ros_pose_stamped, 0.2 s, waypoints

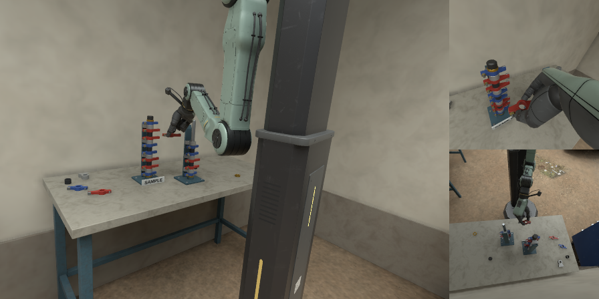R 533 -188 1011, 42 23 -88, 49 -87 0, 13, tips 20 34 148, 20 79 150, 8 54 76, -13 51 68. Base. Camera -320 626 1205, 54 -81 -21, -82 -57 9
pose: {position: {x: 0.5329, y: -0.1881, z: 1.0108}, orientation: {x: -0.938, y: -0.246, z: -0.238, w: 0.062}}
gripper: {position: 0.0127}
thumb: {thumb_x: 0.0199, thumb_y: 0.0344, thumb_z: 0.1484}
index: {index_x: 0.0203, index_y: 0.0787, index_z: 0.1500}
middle: {middle_x: 0.0084, middle_y: 0.0536, middle_z: 0.0760}
ring: {ring_x: -0.0134, ring_y: 0.0514, ring_z: 0.0675}
base: {forward: 0.0000, left: 0.0000, turn_left: 0.000}

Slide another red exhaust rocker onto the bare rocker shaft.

pose: {position: {x: 0.5335, y: -0.2208, z: 1.0499}, orientation: {x: -0.931, y: -0.271, z: -0.234, w: 0.067}}
gripper: {position: 0.0000}
thumb: {thumb_x: 0.0219, thumb_y: 0.0527, thumb_z: 0.1432}
index: {index_x: 0.0233, index_y: 0.0607, index_z: 0.1447}
middle: {middle_x: 0.0084, middle_y: 0.0536, middle_z: 0.0758}
ring: {ring_x: -0.0133, ring_y: 0.0506, ring_z: 0.0680}
